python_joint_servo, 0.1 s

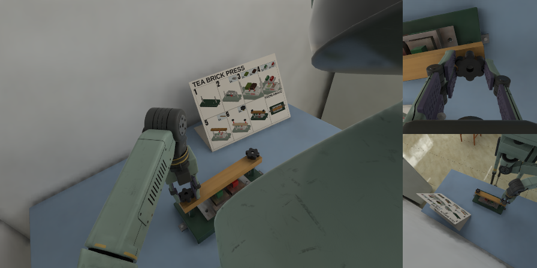R joints -101 103 65 135 63 98 -36, 488 150 152, 0 1 -100, 4 100 1, 40. Torso joints 618. Base. Camera 130 206 665, 71 -26 -65, -43 -89 -12
arm.servo_j([-1.760, 1.801, 1.127, 2.355, 1.097, 1.709, -0.634])
arm.gripper.move(0.040)
torso.move(0.618)
base.move(0.000, 0.000, 0.000)

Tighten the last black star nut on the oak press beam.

arm.servo_j([-1.744, 1.785, 1.120, 2.353, 1.099, 1.726, -0.138])
arm.gripper.move(0.031)
